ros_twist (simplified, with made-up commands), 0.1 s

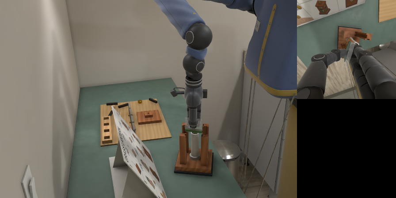R 489 206 237, -3 -15 -99, -24 -96 15, 7, tips 0 -10 173, 15 22 191, -15 18 190. Base. Camera 706 1293 850, -4 -91 -41, -100 7 -6

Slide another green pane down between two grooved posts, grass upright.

twist: {linear: {x: -0.004, y: -0.005, z: -0.035}, angular: {x: 0.00, y: 0.00, z: 0.00}}
gripper: {position: 0.000}
thumb: {thumb_x: 0.000, thumb_y: 0.000, thumb_z: 0.000}
index: {index_x: 0.000, index_y: 0.000, index_z: 0.000}
middle: {middle_x: 0.000, middle_y: 0.000, middle_z: 0.000}
cmd_vel: {linear: {x: 0.000, y: 0.000}, angular: {z: 0.00}}
